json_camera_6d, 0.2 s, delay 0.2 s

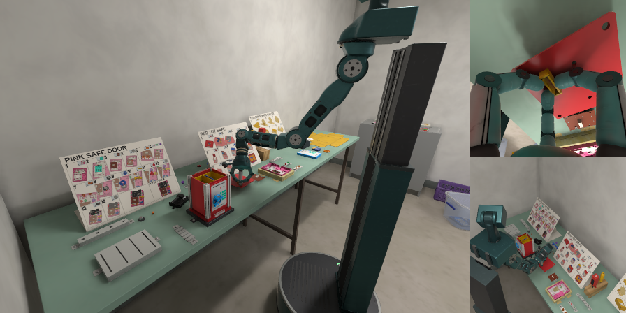R 33 140 1107, -1 93 35, 10 -35 93, 15, tips 0 -14 135, 16 9 137, -12 7 135. Base. Camera 559, 1 -94 -35
{"arm": {"position": [0.033, 0.140, 1.107], "rotation": [-0.995, -0.047, 0.091, 0.101, -0.352, 0.931], "gripper": 0.015, "thumb": [0.000, -0.014, 0.135], "index": [0.016, 0.009, 0.137], "middle": [-0.012, 0.007, 0.135]}, "base": [0.000, 0.000, 0.000]}

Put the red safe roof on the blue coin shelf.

{"arm": {"position": [0.005, 0.075, 1.031], "rotation": [-0.989, -0.048, 0.140, 0.148, -0.345, 0.927], "gripper": 0.000, "thumb": [0.000, -0.011, 0.132], "index": [0.006, 0.004, 0.130], "middle": [-0.007, 0.004, 0.130]}, "base": [0.000, 0.000, 0.000]}
